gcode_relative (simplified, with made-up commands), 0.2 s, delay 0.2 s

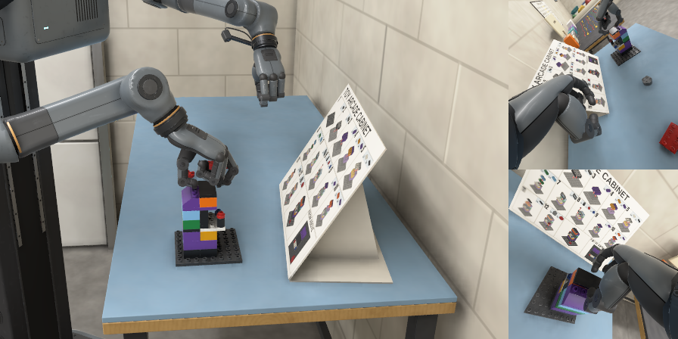R 470 -69 142, 0 1 -100, 93 36 1, 19, tips 16 22 108, 26 69 109, 6 45 64, -14 42 56. L 417 330 192, 0 1 -100, -64 77 0, 7, tips 17 -30 107, 25 -63 108, 6 -44 75, -13 -40 67. Base. Camera 953 -978 617, -36 85 -39, 92 40 2

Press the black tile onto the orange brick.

T1 G91 G1 X0.1 Y0.2 Z0.3 A0.0 B0.0 C0.0 S24.1
T1 M100 (middle) 0.0 -0.1 2.7
T1 M100 (ring) 0.2 -0.3 3.5
